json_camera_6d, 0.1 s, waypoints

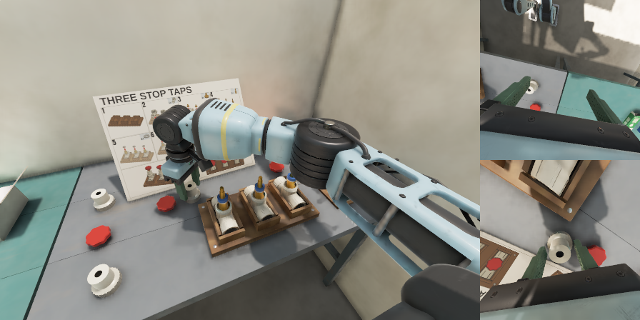R -145 83 558, 0 78 62, -40 57 -72, 53. L -321 191 167, 0 78 62, -93 23 -29, 110. Base. Camera 1249, 0 -78 -62
{"right": {"position": [-0.145, 0.083, 0.558], "rotation": [0.916, 0.250, -0.314, -0.401, 0.572, -0.715], "gripper": 0.053}, "left": {"position": [-0.321, 0.191, 0.167], "rotation": [0.375, 0.576, -0.726, -0.927, 0.233, -0.294], "gripper": 0.110}, "base": [0.000, 0.000, 0.000]}

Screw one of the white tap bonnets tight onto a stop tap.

{"right": {"position": [-0.145, 0.083, 0.558], "rotation": [0.914, 0.257, -0.315, -0.407, 0.566, -0.717], "gripper": 0.013}, "left": {"position": [-0.320, 0.190, 0.167], "rotation": [0.375, 0.576, -0.726, -0.927, 0.233, -0.294], "gripper": 0.110}, "base": [0.000, 0.000, 0.000]}
